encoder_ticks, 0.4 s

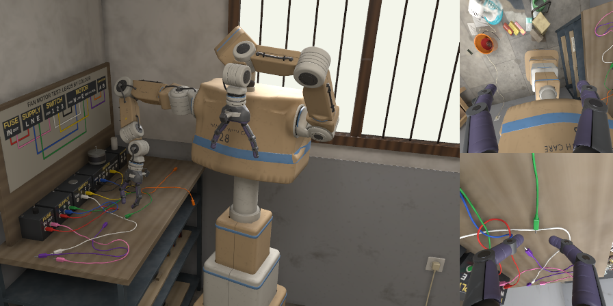R joints 72 101 -129 134 -21 -39 15, 173 -453 65, 29 -6 -96, 17 98 -1, 40, tips 0 -29 146, 0 28 147. L joints 141 5 -92 98 -84 51 -85, 276 69 452, 0 0 -100, 0 -100 0, 126, tips 0 75 146, 0 -74 147. Torso joints 632. Base. Camera 1458 623 981, -83 -40 -38, -45 89 3
2870,3196,582,3576,1805,1601,2222,40,0,-29,146,0,28,147,3656,2102,1007,3164,1089,2627,1086,126,0,75,146,0,-74,147,632,0,0,2048

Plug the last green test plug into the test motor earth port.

2818,3158,575,3543,1886,1605,2197,31,0,-24,146,0,23,147,3653,2103,1009,3169,1091,2624,1091,126,0,75,146,0,-74,147,634,0,0,2048
